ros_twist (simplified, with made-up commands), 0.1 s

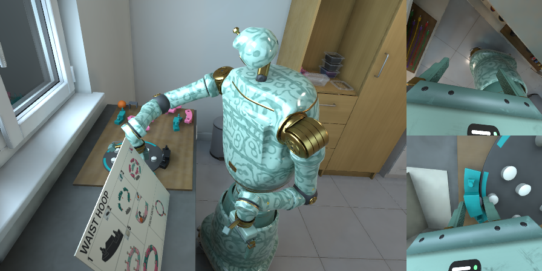R 533 -117 824, 0 0 -100, -12 -99 0, 41. L 254 237 692, 0 0 -100, 0 -100 0, 110. Base. Camera 696 665 1533, -42 -73 -54, -89 45 8

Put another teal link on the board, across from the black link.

right_twist: {linear: {x: 0.002, y: 0.001, z: 0.076}, angular: {x: 0.00, y: 0.00, z: 0.00}}
right_gripper: {position: 0.041}
left_twist: {linear: {x: 0.000, y: 0.000, z: 0.000}, angular: {x: 0.00, y: 0.00, z: 0.00}}
left_gripper: {position: 0.110}
cmd_vel: {linear: {x: 0.000, y: 0.000}, angular: {z: 0.00}}
